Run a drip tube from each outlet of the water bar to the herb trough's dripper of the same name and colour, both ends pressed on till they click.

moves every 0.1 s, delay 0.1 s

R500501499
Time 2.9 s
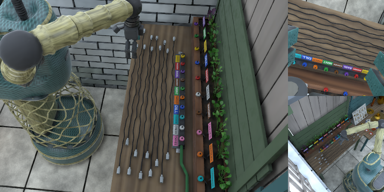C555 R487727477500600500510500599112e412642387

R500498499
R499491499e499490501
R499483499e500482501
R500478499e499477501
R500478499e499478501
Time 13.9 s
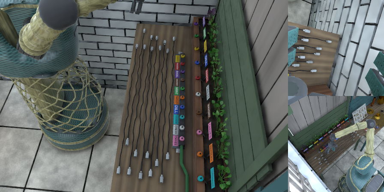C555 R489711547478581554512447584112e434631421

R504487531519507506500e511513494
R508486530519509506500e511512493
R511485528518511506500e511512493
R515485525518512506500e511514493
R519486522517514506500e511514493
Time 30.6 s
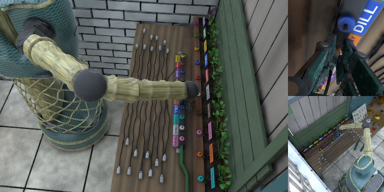C555 R553796453503590543400500508012e452685391

hold
hold
R498499499
R498494497
R498485495
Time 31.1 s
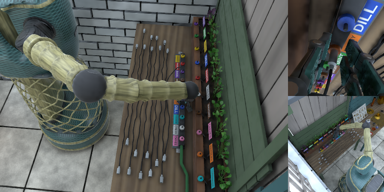C555 R553795453503590544400500508027e451685390

R498476491
R498466487499500500514
R497459484498500500500
R495453484497500500523
R494449484495500501500
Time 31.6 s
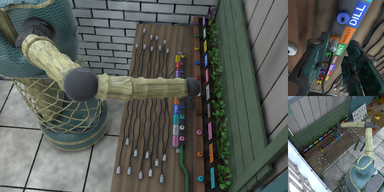C555 R552781447504590543400500508040e445679388

R491450481491500501500
R487455477486500501500
R483464470482501502500
R479475462478501503500e488462518
R477486456474500503500
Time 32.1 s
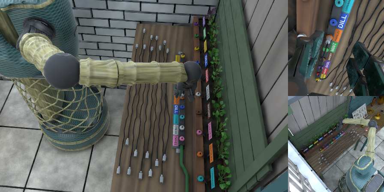C555 R545755432503598521400501509050e432657392

R476493453472500503500
R476502453471501504500
R478510453470501504500
R481518454470501504500
R483524455469500504500
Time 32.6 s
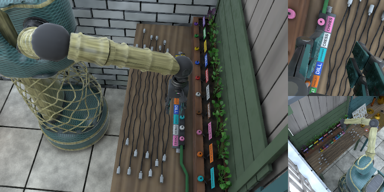C555 R533755406497595470401500511050e432641407

R486530459469500504500
R488534464470500504500
R491539471472500503500
R493544477474500503500
R495544484477500503500
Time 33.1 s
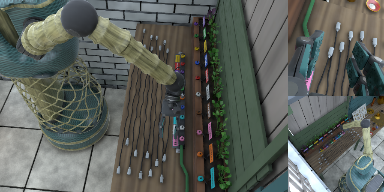C555 R527773385491566426401500512050e457645431

R498540490481499502500
R499532494486499501500
R498521497490499501500
R498512499494500501500
R499505500
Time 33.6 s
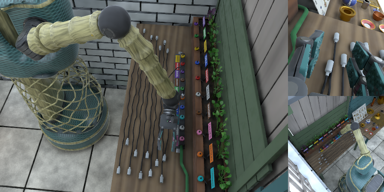C555 R527790380490543410401500511050e475661442

hold
hold
hold
R499505500499500500478
R498511499498500500500
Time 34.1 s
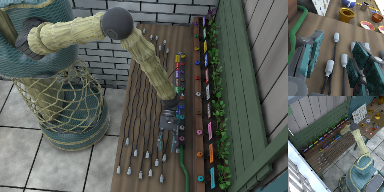C555 R527791380489542410401500512050e475661442

R498519498497500500500
R498522497497501501500
R498520497
R499514498499500500500
R498509500
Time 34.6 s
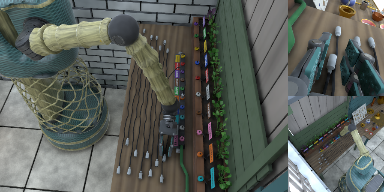C555 R526801378488539409401499513028e481672443

R499505501
hold
hold
R499500501500500500472
hold
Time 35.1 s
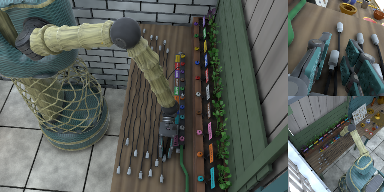C555 R526803378488538408401500513028e482673443

hold
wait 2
R499500501
hold
hold
R499496502
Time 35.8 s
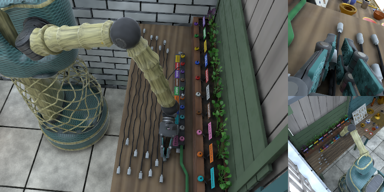C555 R526803378488538408401500513013e482673443

R499490503501500499500
R499481504502500499500
R499472504504499499500
R499464503508495499500
R497459501512492499500e462452483
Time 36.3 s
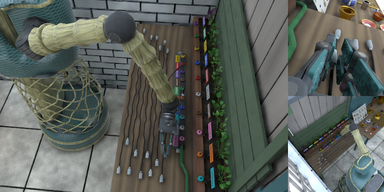C555 R526794379490543410401500511013e477665442

R495457498516488500500e456446491
R496456495519484501500e452444500
R496456495520483501500e446449493
R496457494520483502500e436460468
R497461492520482504500
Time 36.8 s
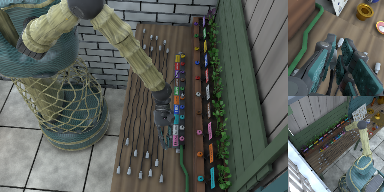C555 R525767377514572432402500480013e444631434

R499468492519481505500
R501473493517481506500
R502478495515479507500
R504482496514477508500
R505488496513475509500
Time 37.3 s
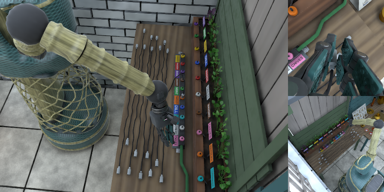C555 R525753373523590462415500447013e415631406

R507492497512473510500
R509493498511472511500
R509492499510472512500
R508492500508473513500
R509492501506472514500
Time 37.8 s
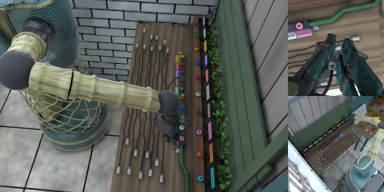C555 R530748371512599494456500410013e407655380

R511493502505472514500
R513495503503472513500
R516498503501471512500
R519500503500471511500
R521502504499470509500
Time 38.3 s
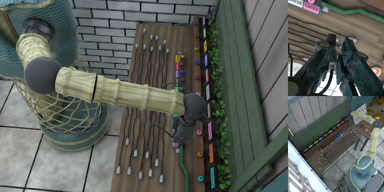C555 R538745372491600500504500400013e422661383

R522503504498470508500
R522503504497470507500
R521504504496469507500e535508522
R520505504495469506500e531507521
R520506504495470506500e527509518
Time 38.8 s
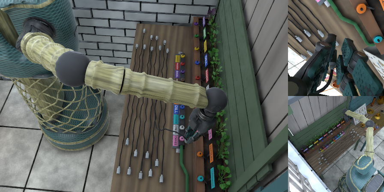C555 R552748374479596483563500423013e445666396

R519509502494470505500e523508515
R519513500494470504500
R516517500494470503500
R512519499494472502500
R507520499495476501500
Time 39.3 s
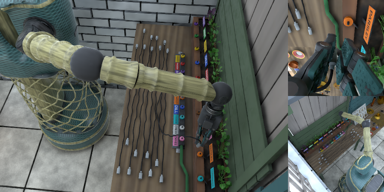C555 R561755374485592464593501464013e452668400

R503520500497480500500
R500515501499486500500
R498510501500491499500
R498504501
R498501501500499500500
